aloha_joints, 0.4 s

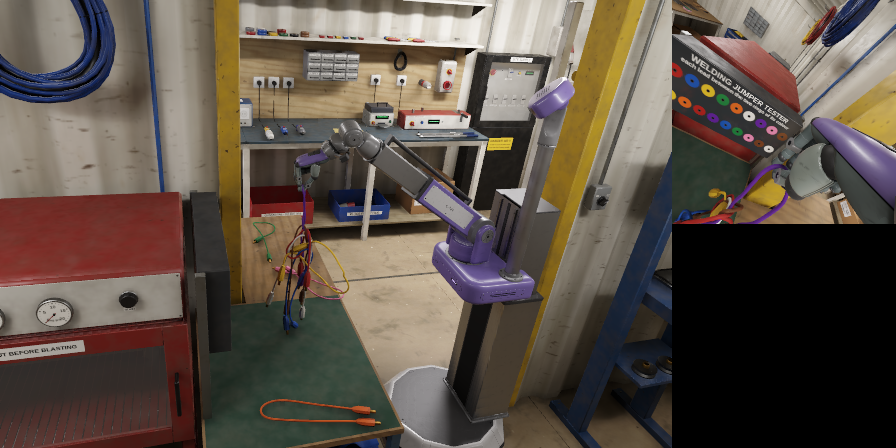R joints -8 125 207 -14 -80 16, 753 68 540, 17 -3 -98, 97 -20 17, 0, tips 15 41 122, 24 51 120, 6 48 123, -8 29 64, -17 31 57. Torso joints 703. Base. Camera 1097 1494 1157, -28 -85 -45, -96 28 8
[-0.142, 2.186, 0.207, -0.249, -1.398, 0.283, 0.00, 0.015, 0.041, 0.122, 0.024, 0.051, 0.120, 0.006, 0.048, 0.123, -0.008, 0.029, 0.064, -0.017, 0.031, 0.057, 0.703, 0.000, 0.000, 0.000]

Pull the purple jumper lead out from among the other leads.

[-0.141, 2.228, 0.229, -0.246, -1.443, 0.272, 0.00, 0.021, 0.077, 0.100, 0.019, 0.035, 0.112, 0.004, 0.029, 0.112, -0.008, 0.029, 0.063, -0.016, 0.031, 0.057, 0.703, 0.000, 0.000, 0.000]
